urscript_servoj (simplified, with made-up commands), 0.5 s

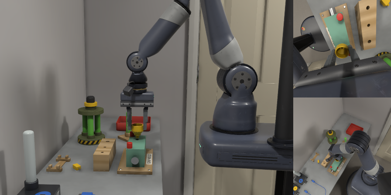R joints -8 28 112 0 40 -87, 391 46 120, -1 0 -100, 100 10 -1, 41. Torso joints 532. Base. Camera 234 1063 402, 12 -98 -17, -99 -12 1
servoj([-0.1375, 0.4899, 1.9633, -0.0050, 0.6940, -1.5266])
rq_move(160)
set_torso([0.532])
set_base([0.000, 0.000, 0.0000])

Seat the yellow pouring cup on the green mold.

servoj([-0.1364, 0.5366, 1.9707, -0.0057, 0.6380, -1.5270])
rq_move(183)
